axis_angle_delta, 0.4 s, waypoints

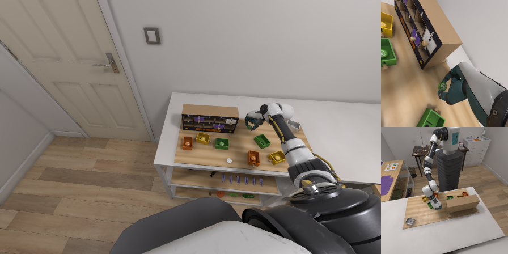R 466 -521 68, -4 0 -100, 98 19 -4, 11, tips 15 29 124, 15 65 125, 7 44 66, -10 41 60, -21 40 54. Base. Camera 63 -30 745, 59 -19 -78, -31 -95 0

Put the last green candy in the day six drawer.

position: -7.6 -3.4 0.5; rotation: 0.04 -0.05 1.00 21.7; gripper: 0.0; thumb: 0.0 0.5 -0.1; index: 0.1 -0.4 -0.1; middle: 0.0 0.0 0.0; ring: 0.0 0.0 0.0; little: 0.1 0.0 0.0
base: 0.0 0.0 0.0
